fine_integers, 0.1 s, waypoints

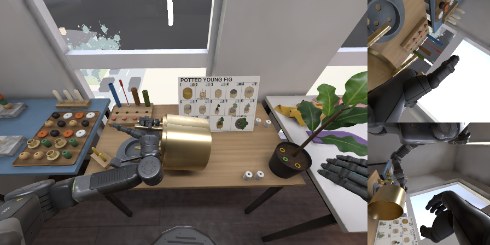R 268 -351 313, 75 51 -42, -15 75 64, 39, tips 14 20 124, 21 74 125, 4 74 126, -12 74 121, -28 76 109. L 488 167 302, 77 2 64, -59 -37 72, 0, tips 112 -48 60, 22 -43 66, 5 -40 64, -2 -28 57, -25 -39 71. Base. Head 3 46. Camera 83 4 684, 67 4 -74, 5 -100 0
26775,-35066,31253,1970,21100,8679,3937,1444,1977,12413,2109,7398,12526,359,7430,12554,-1223,7436,12116,-2797,7644,10950,48755,16722,30210,8337,5906,18129,0,11241,-4779,6038,2205,-4319,6607,521,-4041,6389,-222,-2841,5710,-2489,-3940,7141,0,0,0,517,8034

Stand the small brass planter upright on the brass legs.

26691,-35131,31227,1980,21128,8667,3967,1441,1987,12414,2030,7430,12520,362,7435,12551,-1217,7393,12117,-2823,7588,10969,48148,19108,28182,7375,6932,17831,0,11239,-4843,6097,2019,-4185,6249,503,-3996,6351,-191,-2857,5713,-2581,-4025,7140,1,38,-2,465,8047
